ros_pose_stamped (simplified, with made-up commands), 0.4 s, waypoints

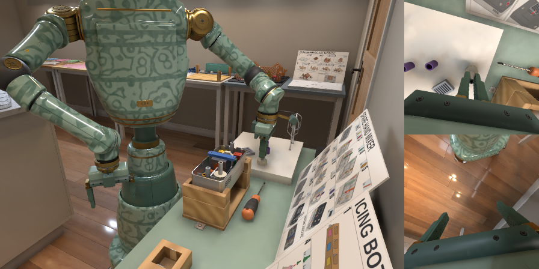R 386 -140 774, 0 0 -100, 0 100 0, 110. L 403 373 875, 0 -1 -100, 73 -68 0, 11. Base. Camera 1118 -67 1283, -88 27 -38, 29 96 0
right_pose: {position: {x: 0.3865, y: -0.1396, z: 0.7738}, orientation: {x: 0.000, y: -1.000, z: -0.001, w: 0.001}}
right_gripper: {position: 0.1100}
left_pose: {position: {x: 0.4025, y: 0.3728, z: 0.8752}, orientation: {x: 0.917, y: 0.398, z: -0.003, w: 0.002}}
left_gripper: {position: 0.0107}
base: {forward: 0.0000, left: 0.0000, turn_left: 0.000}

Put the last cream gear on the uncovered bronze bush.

right_pose: {position: {x: 0.3864, y: -0.1396, z: 0.7740}, orientation: {x: 0.000, y: -1.000, z: -0.001, w: 0.000}}
left_pose: {position: {x: 0.4503, y: 0.2859, z: 0.9918}, orientation: {x: 0.917, y: 0.398, z: -0.002, w: 0.002}}
left_gripper: {position: 0.0000}
base: {forward: -0.0001, left: 0.0000, turn_left: 0.000}
